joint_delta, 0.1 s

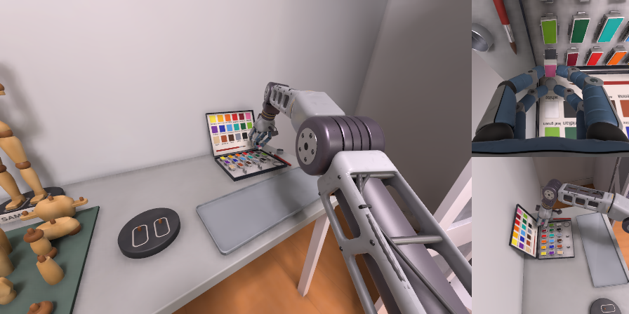R joints -22 52 32 10 72 -114, 1033 349 56, 30 30 -91, -71 71 -1, 16, tips 18 -15 147, 18 17 147, -18 13 146, -18 -12 145. Torso joints 26. Base. Head 18 24. Camera 300 219 303, 87 29 -40, 31 -95 0

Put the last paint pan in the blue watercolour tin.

R500498504500496499485t500503499i500497499m500501500r500499500 B500500500
